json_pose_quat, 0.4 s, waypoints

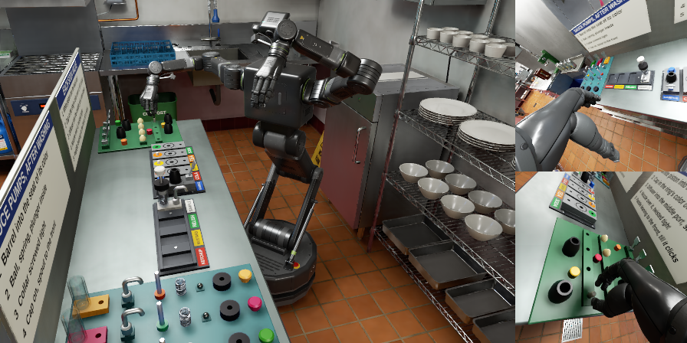R 168 -624 970, 0 0 -100, 94 34 0, 22, tips 16 28 125, 23 65 125, 6 65 125, -10 40 66, -22 39 59. L 436 165 1275, 0 0 -100, -100 0 0, 96, tips 15 12 123, 21 -106 124, 4 -106 125, -13 -107 122, -28 -104 102. Base. Camera 1510 761 1705, -75 -43 -50, -50 86 2
{"right": {"position": [0.168, -0.624, 0.970], "rotation": [0.000, 0.573, 0.819, 0.002], "gripper": 0.022, "thumb": [0.016, 0.028, 0.125], "index": [0.023, 0.065, 0.125], "middle": [0.006, 0.065, 0.125], "ring": [-0.010, 0.040, 0.066], "little": [-0.022, 0.039, 0.059]}, "left": {"position": [0.436, 0.165, 1.275], "rotation": [0.000, 0.707, -0.707, 0.000], "gripper": 0.096, "thumb": [0.015, 0.012, 0.123], "index": [0.021, -0.106, 0.124], "middle": [0.004, -0.106, 0.125], "ring": [-0.013, -0.107, 0.122], "little": [-0.028, -0.104, 0.102]}, "base": [0.000, 0.000, 0.000]}

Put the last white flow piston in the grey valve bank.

{"right": {"position": [0.169, -0.625, 0.942], "thumb": [0.015, 0.028, 0.125], "ring": [-0.010, 0.041, 0.065], "little": [-0.021, 0.039, 0.059]}}
